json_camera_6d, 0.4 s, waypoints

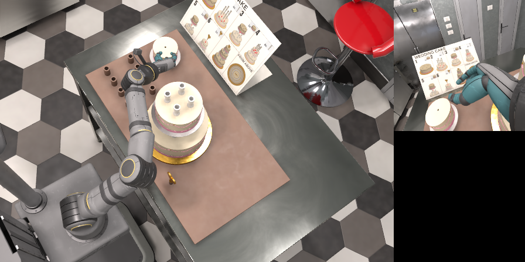R -110 -277 1552, -5 -60 80, 99 5 9, 16, tips 13 19 104, 13 59 105, 5 36 62. Base. Camera 1570, 8 -38 -92
{"arm": {"position": [-0.110, -0.277, 1.552], "rotation": [0.093, -0.802, -0.590, 0.995, 0.048, 0.092], "gripper": 0.016, "thumb": [0.013, 0.019, 0.104], "index": [0.013, 0.059, 0.105], "middle": [0.005, 0.036, 0.062]}, "base": [0.000, 0.000, 0.000]}

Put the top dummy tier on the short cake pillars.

{"arm": {"position": [-0.136, -0.292, 1.696], "rotation": [0.195, -0.761, -0.619, 0.975, 0.220, 0.036], "gripper": 0.016, "thumb": [0.012, 0.019, 0.104], "index": [0.013, 0.059, 0.105], "middle": [0.005, 0.037, 0.062]}, "base": [0.000, 0.000, 0.000]}
